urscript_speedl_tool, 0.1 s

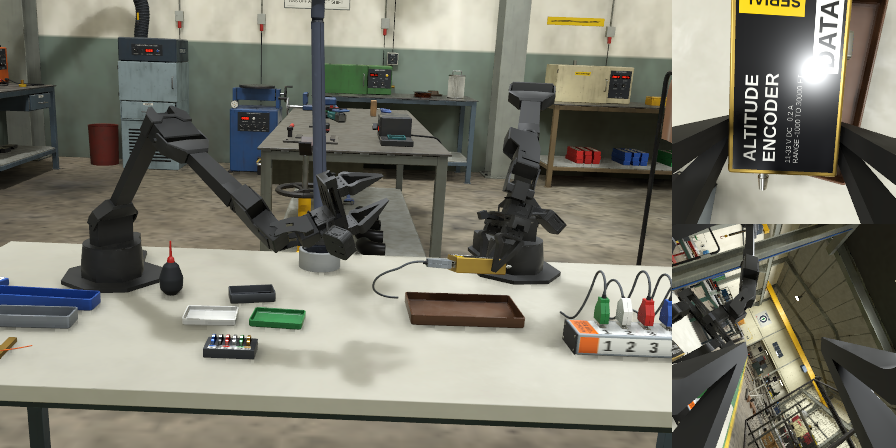R 88 242 1217, 88 -37 28, -25 -89 -38, 52. L 320 399 1299, -29 93 -23, -13 20 97, 59. Camera 508, 1 24 97, 100 -4 0

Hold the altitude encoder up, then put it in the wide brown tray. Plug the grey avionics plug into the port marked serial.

speedl(in_tool([0.000, 0.000, 0.000, 0.00, 0.00, 0.00]), a=5) # right
rq_move(56) # right
speedl(in_tool([-0.058, 0.042, 0.103, -0.38, -0.17, -0.42]), a=5) # left
rq_move(45) # left
